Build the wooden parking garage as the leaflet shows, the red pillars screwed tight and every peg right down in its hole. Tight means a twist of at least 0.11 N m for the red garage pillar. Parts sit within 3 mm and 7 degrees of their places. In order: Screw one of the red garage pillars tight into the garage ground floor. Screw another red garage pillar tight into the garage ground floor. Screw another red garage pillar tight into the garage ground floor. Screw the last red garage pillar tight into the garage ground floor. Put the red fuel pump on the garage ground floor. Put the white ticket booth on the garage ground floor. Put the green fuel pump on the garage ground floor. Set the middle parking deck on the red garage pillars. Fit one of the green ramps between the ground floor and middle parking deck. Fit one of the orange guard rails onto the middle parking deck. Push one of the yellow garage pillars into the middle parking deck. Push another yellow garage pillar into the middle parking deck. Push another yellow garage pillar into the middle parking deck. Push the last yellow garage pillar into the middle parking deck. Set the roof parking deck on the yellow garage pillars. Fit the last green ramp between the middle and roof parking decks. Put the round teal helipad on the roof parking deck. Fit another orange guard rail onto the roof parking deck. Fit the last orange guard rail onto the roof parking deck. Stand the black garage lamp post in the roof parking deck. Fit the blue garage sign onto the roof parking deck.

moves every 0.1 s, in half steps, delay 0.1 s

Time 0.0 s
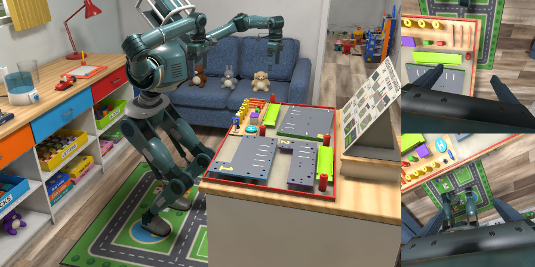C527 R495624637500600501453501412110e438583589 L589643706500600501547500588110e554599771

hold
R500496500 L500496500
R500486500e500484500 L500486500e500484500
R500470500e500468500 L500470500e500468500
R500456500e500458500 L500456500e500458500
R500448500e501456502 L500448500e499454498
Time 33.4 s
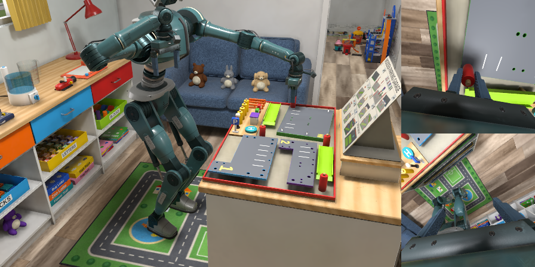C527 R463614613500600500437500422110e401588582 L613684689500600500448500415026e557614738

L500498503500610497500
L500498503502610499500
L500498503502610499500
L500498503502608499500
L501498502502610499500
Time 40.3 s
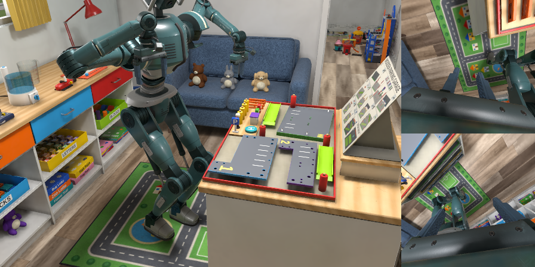C527 R449614584500600500427500432110e383589561 L550670750500600500430500429040e502581796

B513476480
B510482485
L501500502 B506488490
B503495495
B504495496
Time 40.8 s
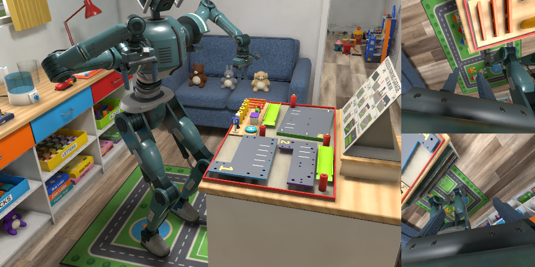C527 R442614574500600500424500436110e376589554 L552670735500600501426501432040e506581783

B509490491
B515481483
B521474477
B525469473
B527466470
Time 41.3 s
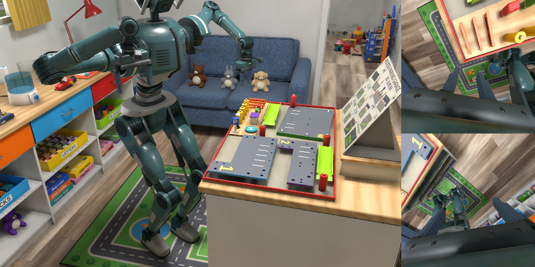C527 R437614563500600500420500440110e371589549 L556670718500600500423500436040e511581772

B527465469
B526466470
B524470473
B520475478
B515481483
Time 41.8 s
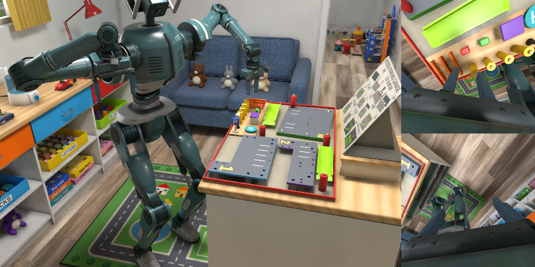C527 R424614541500600500414500449110e355589533 L560670681500600500416501446040e522581737

B509489489
B504495495
B507495493
B515488485
B526478475
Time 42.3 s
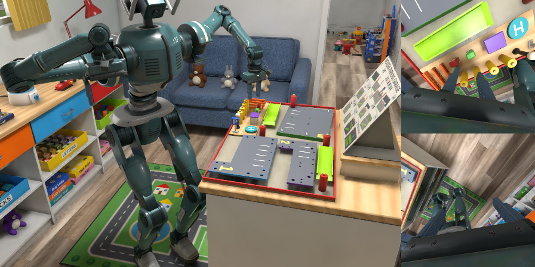C527 R420613537500600500412500452110e352589530 L560670672500600500414500448040e524581730

B534471468
B538467464
B538467463
B536469465
B531474470
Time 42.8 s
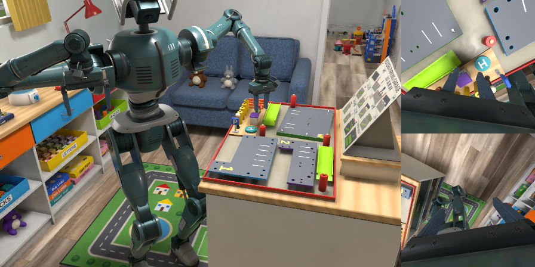C527 R408614515500600500407500463110e340589519 L563670633500600500409500459040e534581697

B523481477
B513489487
hold
hold
hold
